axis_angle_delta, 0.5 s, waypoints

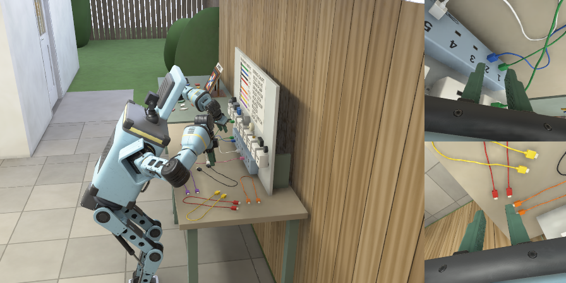R 405 -322 252, 20 -6 -98, 30 95 0, 30. L 562 280 164, 38 34 -86, -66 75 1, 30. Base. Camera 134 -2100 1160, 14 90 -41, 99 -15 0

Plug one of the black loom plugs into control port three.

right position: 0.0 0.0 0.0
left position: -5.5 -10.2 -3.8; rotation: -0.01 0.00 1.00 35.5
base: 0.0 0.0 0.0
